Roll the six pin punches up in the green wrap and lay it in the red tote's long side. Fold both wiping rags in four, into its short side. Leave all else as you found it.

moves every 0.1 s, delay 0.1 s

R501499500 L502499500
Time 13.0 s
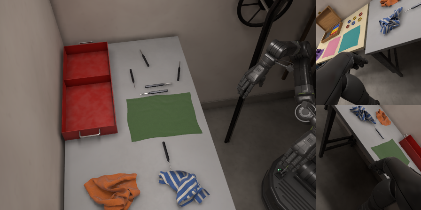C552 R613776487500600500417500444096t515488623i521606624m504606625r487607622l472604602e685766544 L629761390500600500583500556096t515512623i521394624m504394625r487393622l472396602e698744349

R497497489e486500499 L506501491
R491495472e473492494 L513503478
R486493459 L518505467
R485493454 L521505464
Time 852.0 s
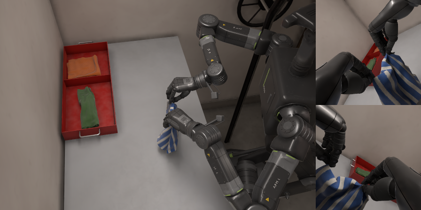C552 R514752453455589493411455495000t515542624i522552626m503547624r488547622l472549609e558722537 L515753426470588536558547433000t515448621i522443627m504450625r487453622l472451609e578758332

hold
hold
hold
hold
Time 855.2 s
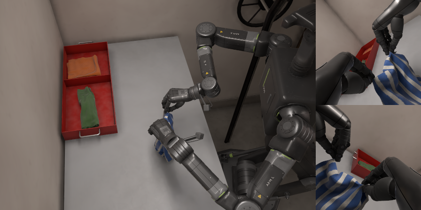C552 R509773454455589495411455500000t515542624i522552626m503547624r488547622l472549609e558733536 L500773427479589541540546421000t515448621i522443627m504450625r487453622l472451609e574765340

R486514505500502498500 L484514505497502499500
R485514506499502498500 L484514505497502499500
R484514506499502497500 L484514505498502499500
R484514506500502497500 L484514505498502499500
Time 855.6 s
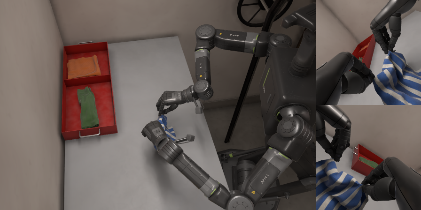C552 R502779456458591496409458503000t515542624i522552626m503547624r488547622l472549609e559736536 L494779429482591538538542418000t515448621i522443627m504450625r487453622l472451609e569766346

R484513505500502498500e499502497 L484513505497502499500
R485513505500502498500 L484513505497502499500
R484513506500502498500 L484512506497502499500
R485513506500502497500 L485513506497502499500
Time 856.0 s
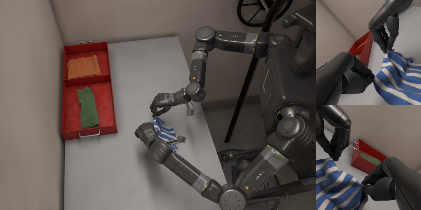C552 R495785458461592497408461505000t515542624i522552626m503547624r488547622l472549609e558738535 L487785431485592536536539415000t515448621i522443627m504450625r487453622l472451609e564767352

R485512506 L485511505497502500500
R485510505499501498500 L485511505497501500500
R486509505499501497500 L486509505497501499500
R487508505499502497500 L487509505497501499500
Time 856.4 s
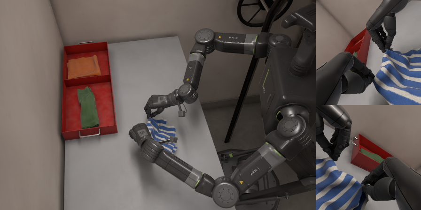C552 R489790460465593497407465507000t515542624i522552626m503547624r488547622l472549609e558740533 L480790433487594532535535413000t515448621i522443627m504450625r487453622l472451609e559767359

R487509505500502497500e498500494 L486508505497501499500
R486509505500502497500 L486509506497502499500
R486508505500502497500 L486508506497502500500
R486509504499501497500 L487509506497501500500
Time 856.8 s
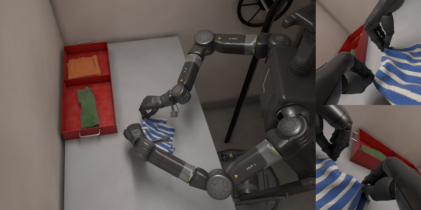C552 R483794462469595498405469509000t515542624i522553626m503547624r488547622l472549609e557740531 L474794435489595529533531411000t515448621i522443627m504450625r487453622l472451609e554765366

R486509505499501498500 L487508505497501499500
R486508505500502498500 L486508505497501499500
R486508505500502497500 L485508505497502499500i497526487
R486508505500502497500 L486509505497502499500
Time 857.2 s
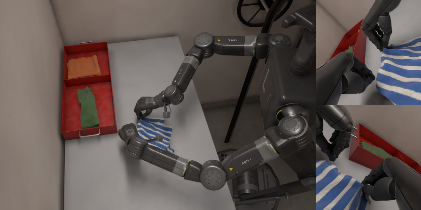C552 R477798464473596498404473511000t515543624i522553626m503547624r488547622l472549609e557742528 L468798436491596526532527409000t515448621i522446627m504450625r487453622l472451609e550761375

R487508505499501498500 L488508505497501499500
R493505503499501499500 L492504504
R498501502 Lt503483491i497517493m500507497r500496500l500496500
hold
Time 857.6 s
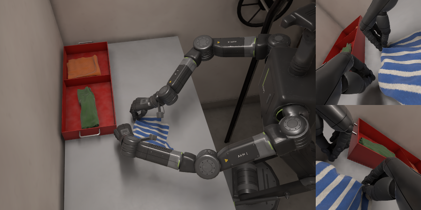C552 R474801465475597498404476513000t515543624i522553626m503547624r488547622l472549609e557743526 L465801438493597523531524408000t514448621i522446626m504450625r487452622l473450609e546758381

Lt503488494i498515494m500505498l500497500
Lt502496497i500510496m500502499
Lt501500499i500508498m500501500
Lt500503499i499505499
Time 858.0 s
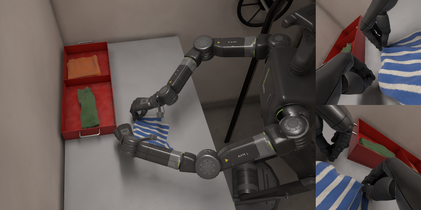C552 R474801465475597498404476513000t515543624i522553626m503547624r488547622l472549609e557743526 L465801438492597523531524408000t514450621i522446627m503451625r487449622l472447609e547758381

L502499500t500505500i500503499m500499500
L502498499i500503499m500499501
Lm500498501
Lt499502500
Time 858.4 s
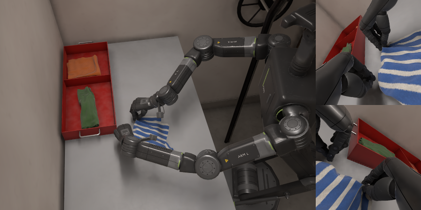C552 R474801465475597498404476513000t515543624i522553626m503547624r488547622l472549609e557743526 L465801437492597523531524408000t514454621i523448626m503452625r487449622l472447609e547758381

L501499501
hold
Rt505535480i497476489m502495497r499503500l500502500 L502497500t499504501i501498501m499495502r500498500l500498500
R501500500501500499500t502514492i499493496m500508500r499508500l498510501 L502494499t499513502i501490502m498487502r500491501l499492501
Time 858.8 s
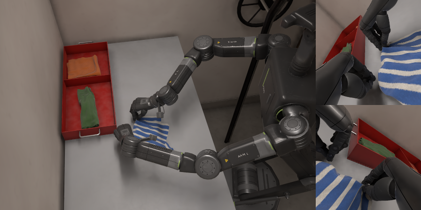C552 R474801465475597498404476513000t515543624i522553626m503547624r488547622l472549609e557743526 L465801437492597523531524408000t514454621i523448626m503452625r487448622l472447609e547758381

Rt500487500i500514500m500521502r499526502l499521501 L502491498499499500500t499524502i501481503m498483502r500483501l499484501
R501501500t500477500i499519500m500524502r500527501l500523500e499497497 L502490498t500524501i501480501m500479501r500481500l500482500
R501501501500500499500t500473501i499520499m501520501r501518500l501515499 L502490498500499500500t500515501i500485500m501486500r501488499
Rt500484501r501506498l501508499 L502491498i498491499r500494499l501492499
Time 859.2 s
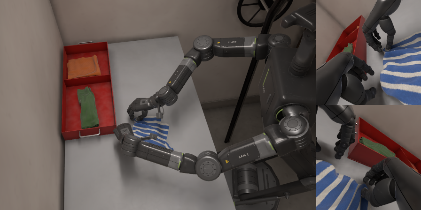C552 R474802465476597499404477513031t515524624i521570626m504571626r487574623l472572610e556742525 L465798436492597522532524408036t513479623i524428628m502429627r487429622l472428610e547757379

R501501500t500495500i500504499l501504499 L502491498500499500500t501501501i498499498m501498499
Rm500501500l501503500 L502491498r500499500
R501500501500500499500t500501500 L503490498500498501500t501499500
L503491498
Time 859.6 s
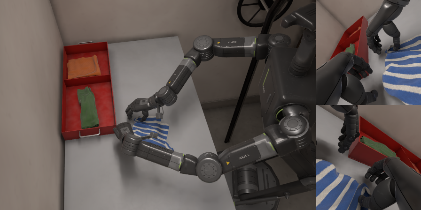C552 R474802465477597499403478513040t515519624i521574625m504575625r488574621l472577609e556743525 L465794435491597522533524409038t514480624i522427626m503427626r487428622l472425609e547757377

L503491498500499500500
R501498501501500499500 L503491498t501499501i499501499m501500500
R500496501 L503489497500498500500
R500492501500499499500 L505487496500496500500
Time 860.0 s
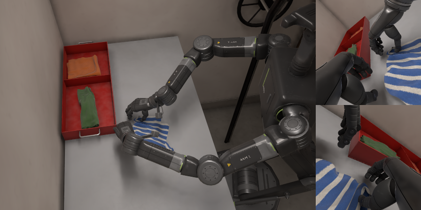C552 R473802466479598499403479513040t515519624i521574625m504575625r488574621l473577609e556742524 L466791434491597522535524409037t515479624i521428625m504427626r488428622l472425609e548757374

R500485502500497500500 L507484494500493500500
R500476504500495500500 L510482493500491500500e508499477
R500471506500494500500 L513481493500489500500
R499471510500493500500 L516482495500488500500
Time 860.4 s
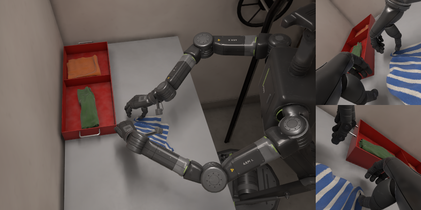C552 R473794467479598498402479507040t515519624i521574625m504575625r488574621l473577609e556738528 L469785431488597521546524414036t515479625i521428625m504427626r488428622l472425609e551757365

R499475515500491500500 L518486498500486500500
R500479522501488501500e507485526 L518490501499484499500
R500482526501486501500e510485530 L519492503499482499500
R500485529501486500500 L521493504500482499500
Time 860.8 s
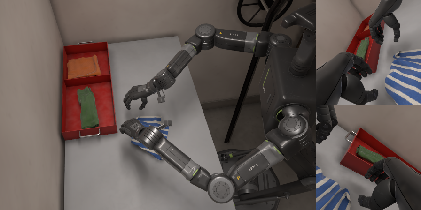C552 R473785474479598496403479491040t515519624i521574625m504575625r488574621l473577609e559732538 L476780430485597517563523426036t515479625i521428625m504427626r488428622l472425609e556758356

R500486530501486500500 L522495504500481499500
R501485529500485500500 L522494505499482499500
R501486529500485500500 L522496506499482499500
R502488530501485500500 L521497508499482499500
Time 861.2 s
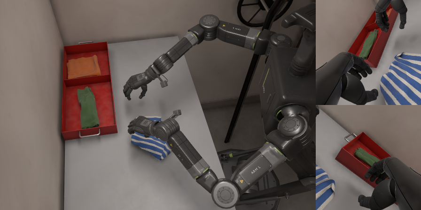C552 R473780486480598493406479472040t515519624i521574625m504575625r488574621l473577609e564728548 L484779432482598512580522444036t515479625i521428625m504427626r488428622l472425609e559760353

R502489530501485500500 L524502513499481498500
R504491530501485499500 L529507520500481498500
R505493529501484499500e510499514 L532511526500482498500
R506494529501484499500 L533514529499482498500
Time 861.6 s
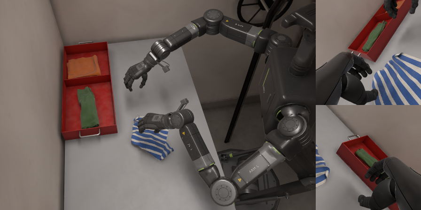C552 R474777498483598491414481452040t515519624i521574625m504575625r488574621l473577609e569727555 L495781438481598507592520467036t515479625i521428625m504427626r488428622l472425609e559766359

R506494529501484499500 L533515531499482498500
R507496529501484498500 L533516530499481498500
R505496523501486499500 L526511524499485499500
R503497511 L514505512
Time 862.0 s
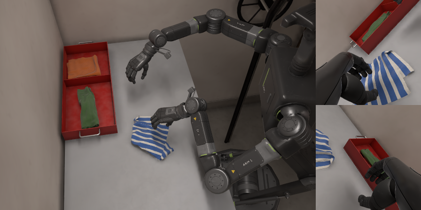C552 R476775509487598488426482435040t515519624i521574625m504575625r488574621l473577609e572730559 L507787449482598502598518491036t515479625i521428625m504427626r488428622l472425609e558773374

L504501502
L501500498
hold
hold
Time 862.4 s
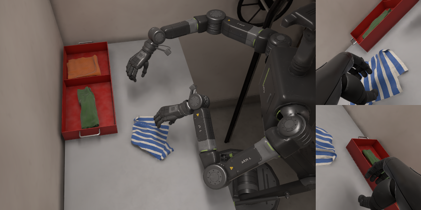C552 R477775509487598489427483434040t515519624i521574625m504575625r488574621l473577609e572730559 L508788450482598501598518492036t515479625i521428625m504427626r488428622l472425609e558774375

hold
hold
R501498498
hold
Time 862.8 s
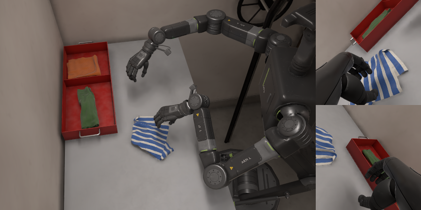C552 R477775509487598488427483434040t515519624i521574625m504575625r488574621l473577609e572730559 L508788450482598501598518492036t515479625i521428625m504427626r488428622l472425609e557774375

hold
hold
Le497496498
Le491484492
Le485472487
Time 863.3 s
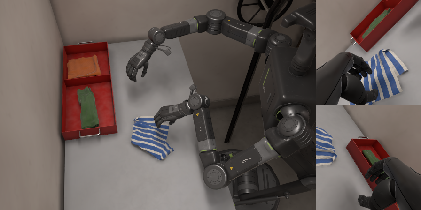C552 R477775509487598489427483434040t515519624i521574625m504575625r488574621l473577609e572730558 L508788450482598501598518492036t515479625i521428625m504427626r488428622l472425609e556771374

Le483465486
L501499499e484464488
Le485463490
Le486462492
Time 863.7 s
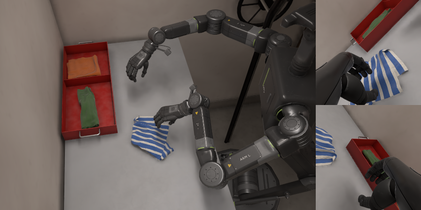C552 R477775509487598489427483434040t515519624i521574625m504575625r488574621l473577609e572730558 L508788450482598501598518492036t515479625i521428625m504427626r488428622l472425609e549757369

Le487461494
Le488460497
Le490463499
hold
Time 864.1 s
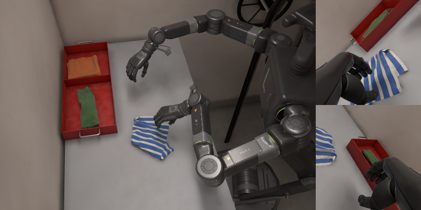C552 R477775509487598489427483434040t515519624i521574625m504575625r488574621l473577609e572730558 L508788450482598501598518492036t515479625i521428625m504427626r488428622l472425609e545742368

hold
hold
hold
L500503501501493499500
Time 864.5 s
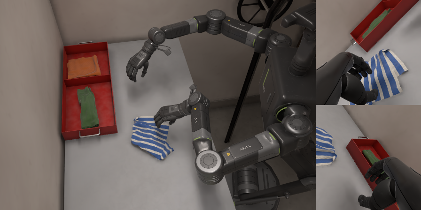C552 R477775509487598489427483434040t515519624i521574625m504575625r488574621l473577609e572730559 L508788450482598501598518492036t515479625i521428625m504427626r488428622l472425609e544740368

L499508503501486497500
L499511504501482497500
L499510504501482497500e496509522
L499510504502482497500e496507523
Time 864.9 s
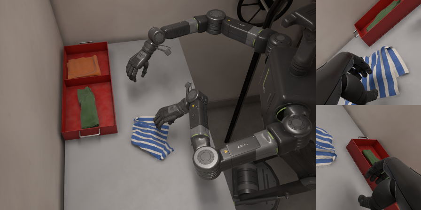C552 R477775509487598489427483434040t515519624i521574625m504575625r488574621l473577609e572730558 L508792452487599499598513514036t515479625i521428625m504427626r488428622l472425609e543744376

L499510504501483497500
L499510504501483497500
L499510503501483497500
L498510503501482497500
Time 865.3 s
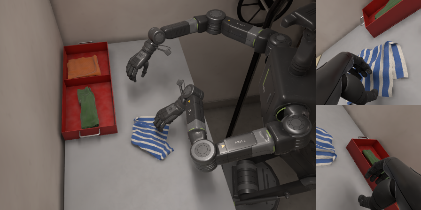C552 R477775509487598489427483434040t515519624i521574625m504575625r488574621l473577609e572730559 L507796453492600498592508537036t515479625i521428625m504427626r488428622l472425609e542748385

L498510503501483497500
L499510503501483497500
L499510502501484497500e500501517
L500509501501490498500e498495511
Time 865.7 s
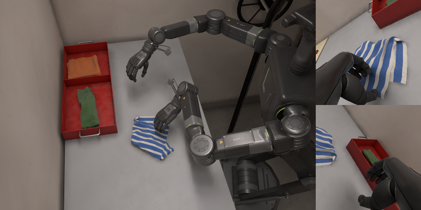C552 R477775509487598489427483434040t515519624i521574625m504575625r488574621l473577609e572730559 L506801455497600498581504558036t515479625i521428625m504427626r488428622l472425609e543751393

L500507500501496499500e498494505
L500507500
L500506499501500500500
L501507499
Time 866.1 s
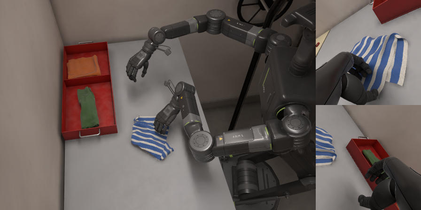C552 R477775509487598489427483434040t515519624i521574625m504575625r488574621l473577609e572730558 L506804455498600499579502561036t515479625i521428625m504427626r488428622l472425609e542750394

L501506499501500499500
L501504499
hold
hold
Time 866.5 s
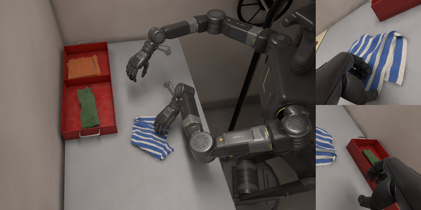C552 R477775509487598489427483434040t515519624i521574625m504575625r488574621l473577609e572730558 L506806455499600499579501561036t515479625i521428625m504427625r488428622l472425609e543751394

L500501499t500495500i500504500m500505500r500505500l500505500
L500501498500500500500
L500501498t500494500i500504500m500505500r500505500l500505500
L500502497499500501500t500495500i500504500m500505500r500505500l500505500
L500501497t500495500i500504500m500505500r500505500l500505500
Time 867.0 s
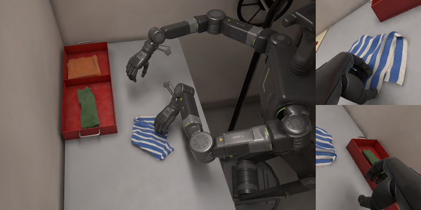C552 R477775509487598489427483434040t515519624i521574625m504575625r488574621l473577609e572730558 L506806455498600499579502561027t515474625i521432625m504432625r488433622l472430609e543751394

L500501497t500495500i500504500m500505500r500505500l500505500
L499502497t500495500i500505500m500505500r500505500l500505500
L499502497t500494500m500505500r500505500l500505500
L499502497499500501500t500494500i500505500m500505500r500505500l500505500
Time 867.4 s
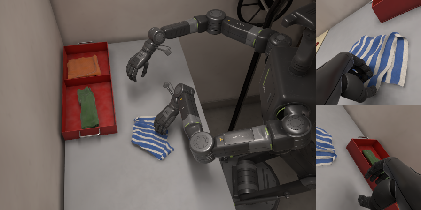C552 R477775509487598489427483434040t515519624i521574625m504575625r488574621l473577609e572730558 L505805455498600499579503561017t514470625i521437625m504438626r488439622l472436609e543751394

L499502497t501493500i500505500m500506500r500505500l500505500
L500502497t501493499i500505500m500506499r500505500l500505500
L499502496t501493499i500505500m500506499r500506500l500505500
L499502496499500501500t500493499i500505500m500505500r500506500l500505500
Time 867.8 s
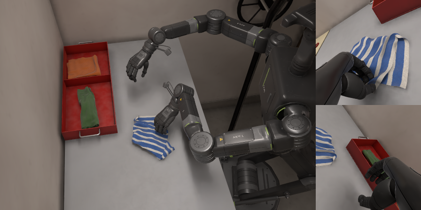C552 R477775509487598488427483434040t515519624i521574625m504575625r488574621l473577609e572730558 L504806454497600498579504561004t515463625i521443625m504445625r488445622l472443609e543751393

Lt500495500i500505500m500504500r500506500l500505500
Lt500496500i500505500m500505500r500505500l501505500
L501502498t500499499i500506499m500506499l501505500
Li500507498m500502499
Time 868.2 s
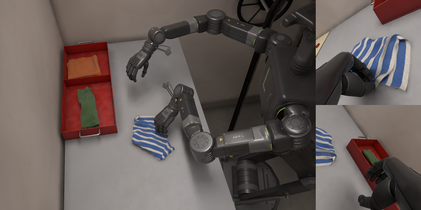C552 R477775509487598489427483434040t515519624i521574625m504575625r488574621l473577609e572730558 L504805454496600497579505561000t515462626i521446626m504448626r487452622l472449609e543750393

Lt502480493i499510496m500505497
Lt504464484i498517492m501508495
Lt506453474i497522488m501512493
hold
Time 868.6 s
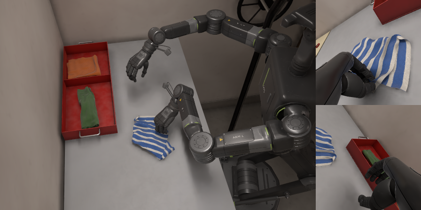C552 R477775509487598489427483434040t515519624i521574625m504575625r488574621l473577609e572730558 L504805454496600497579505561000t515462625i521448626m504448626r487453622l473452609e543750393

Lt506456475
Li497524488
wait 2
L500499498499500501500
L500496499
L500493500499500502500
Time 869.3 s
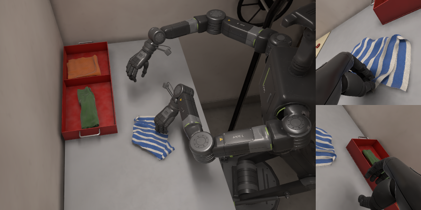C552 R477775509487598489427483434040t515519624i521574625m504575625r488574621l473577609e572730558 L504805454495600496579506561000t515461625i521447626m504447626r487453622l473452609e543750394

L501490501499500502500
L501490501498501502500
L500491500498500502500
L500494499
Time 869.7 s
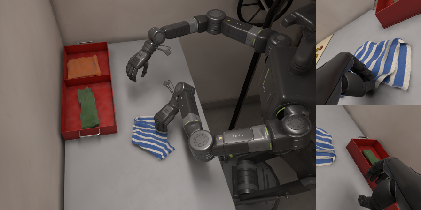C552 R477775509487598489427483434040t515519624i521574625m504575625r488574621l473577609e572730559 L503802454492600494579510561000t515461625i521447626m504447626r487453622l473452609e542749395

hold
hold
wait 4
L501500498
hold
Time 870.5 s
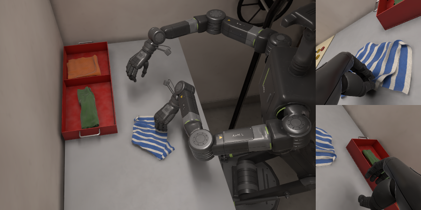C552 R477775509487598489427483434040t515519624i521574625m504575625r488574621l473577609e572730558 L503801454492599494578510561000t515461625i521447626m504447626r487453622l473452609e542749395

hold
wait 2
L497497503
L493496506
L491495509501501499500
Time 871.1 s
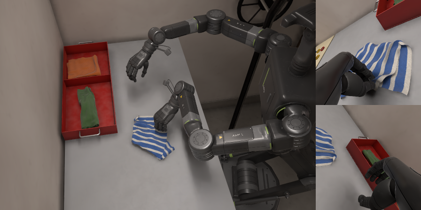C552 R477775509487598489427483434040t515519624i521574625m504575625r488574621l473577609e572730559 L502801455492599494578510561000t515461625i521447626m504447626r487453622l473452609e542748396

L490496509
L490496508e499495511
L491497509501500500500e499494513
L491499508501499500500
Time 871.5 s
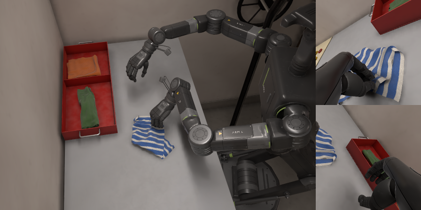C552 R477775509487598489427483434040t515519624i521574625m504575625r488574621l473577609e572730558 L498800459493600495579509561000t515461625i521447626m504447626r487453622l473452609e542746401

L491502508501499499500
L491504508501499499500
L491505508501499499500
L492505507502499499500
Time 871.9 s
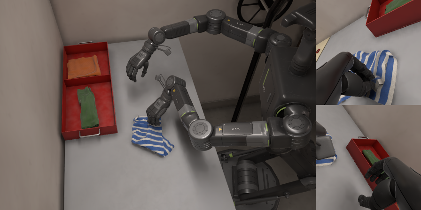C552 R477775509487598489427483434040t515519624i521574625m504575625r488574621l473577609e572730558 L494802463495600496578507562000t515461625i521447626m504447626r487453622l473452609e542746406

L492505506
L495503504
hold
hold
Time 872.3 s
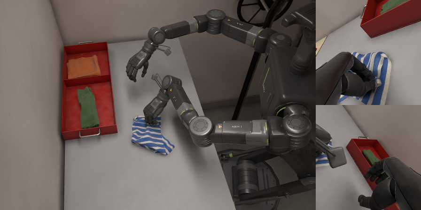C552 R477775509487598489427483434040t515519624i521574625m504575625r488574621l473577609e572730558 L491803465496600497578505563000t515461625i521447626m504447626r487453622l473452609e543747409

hold
hold
L506498499499505502500
L510497500498509504500
L513497500497511506500
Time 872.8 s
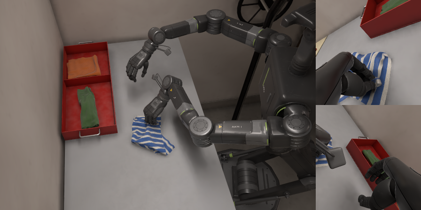C552 R477775509487598488427483434040t515519624i521574625m504575625r488574621l473577609e572730558 L492803465494600496580507559000t515461625i521447626m504447626r487453622l473452609e543747407

L512497500496511506500
L512497500496512506500
L512497500497512506500
L513498500497512506500e498496490
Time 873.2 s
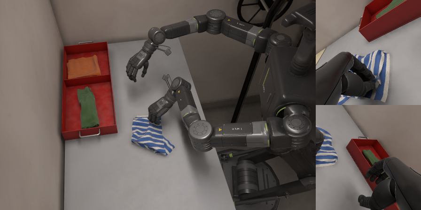C552 R477775509487598488427483434040t515519624i521574625m504575625r488574621l473577609e572730558 L497802466484599493588517545000t515461625i521447626m504447626r487453622l473452609e542747402

L512498500497511505500e498495492
L508498499498507503500
hold
hold
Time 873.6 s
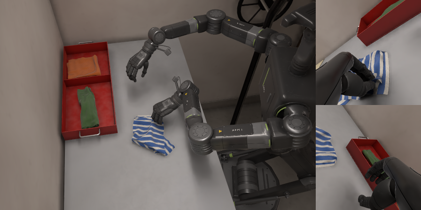C552 R477775509487598489427483434040t515519624i521574625m504575625r488574621l473577609e572730558 L500802466478597492591524533000t515461625i521447626m504447626r487453622l473452609e541746400

hold
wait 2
L501499500 B500500501
L502499501500501501500 B501499504
L503499503500502501500 B502497507
